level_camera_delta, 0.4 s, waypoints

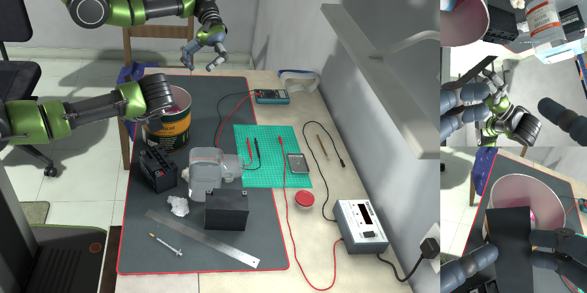R -153 656 859, 8 61 79, 89 -40 22, 30, tips 0 -24 129, 12 23 130, -12 23 130. L -20 573 946, -28 57 -77, 86 -21 -47, 46, tips 0 32 129, 12 -31 131, -12 -31 130. Base. Camera 862, 5 67 74, 100 -7 0

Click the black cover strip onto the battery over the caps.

R515550465447499477485t500503499i500498499m500498499 L500500500500500500499t500500500i500500500m500500500 B500500500
